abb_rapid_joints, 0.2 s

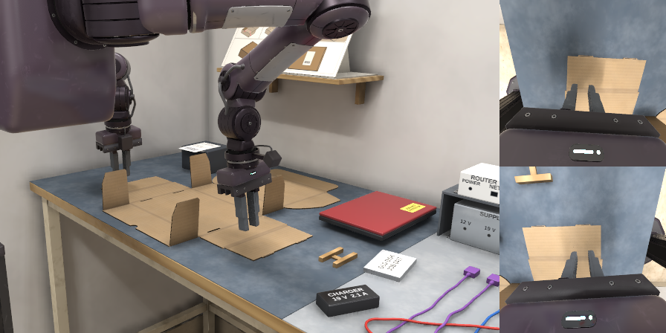R joints 95 35 -123 114 -65 -12 77, 391 -164 856, 6 -9 -99, -100 0 -6, 20. L joints 89 66 -114 109 -66 -15 36, 415 330 855, 7 8 -99, 99 -9 6, 20. Torso joints 769. Base. Camera -324 -821 1239, 71 65 -26, 68 -73 2
T_ROB_R: MoveAbsJ [95.1,34.9,-123.4,113.9,-64.5,-12.5,76.8], vmax, fine, tool0;
T_ROB_R: g_MoveTo 20.5;
T_ROB_L: MoveAbsJ [88.6,66.1,-114.5,109.2,-65.5,-14.9,36.2], vmax, fine, tool0;
T_ROB_L: g_MoveTo 20.3;
Set_torso [769.0];
Set_base [0.0,0.0,0.0];

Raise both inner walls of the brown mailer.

T_ROB_R: MoveAbsJ [93.8,38.4,-124.1,107.5,-64.2,-10.6,66.5], vmax, fine, tool0;
T_ROB_L: MoveAbsJ [88.7,63.1,-116.2,98.9,-64.2,-11.6,29.0], vmax, fine, tool0;
Set_torso [770.9];
Set_base [0.1,0.0,0.0];
